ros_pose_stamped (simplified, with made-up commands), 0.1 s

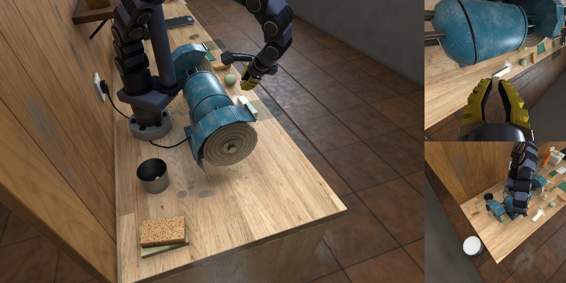R -58 370 257, -31 -53 -79, -79 -31 52, 11. Camera 526 600 630, -61 -38 -70, -47 88 -7
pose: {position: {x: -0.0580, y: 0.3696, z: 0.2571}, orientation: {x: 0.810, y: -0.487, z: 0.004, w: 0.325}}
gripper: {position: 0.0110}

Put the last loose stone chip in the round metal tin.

pose: {position: {x: -0.0159, y: 0.3462, z: 0.2791}, orientation: {x: 0.799, y: -0.491, z: -0.051, w: 0.343}}
gripper: {position: 0.0102}
